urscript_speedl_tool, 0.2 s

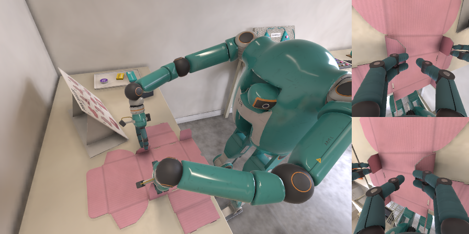R -109 613 510, 18 88 -44, -34 47 81, 17, tips 0 -21 146, 12 13 144, -12 13 144. L -42 613 351, -19 88 43, -33 -47 82, 15, tips 0 21 145, 12 -12 145, -12 -11 144. Base. Camera 699, 3 66 75, 100 -4 0

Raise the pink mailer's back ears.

speedl(in_tool([-0.001, -0.034, 0.088, -0.14, 0.00, 0.00]), a=5) # right
rq_move(203) # right
set_thumb([0.000, 0.000, 0.000]) # right
set_index([0.000, 0.017, 0.002]) # right
set_middle([0.000, 0.017, 0.002]) # right
speedl(in_tool([0.001, 0.037, 0.092, 0.14, -0.02, 0.00]), a=5) # left
rq_move(205) # left
set_thumb([0.000, 0.000, 0.000]) # left
set_index([0.000, -0.017, 0.004]) # left
set_middle([0.000, -0.018, 0.003]) # left
set_base([0.000, 0.000, 0.00])
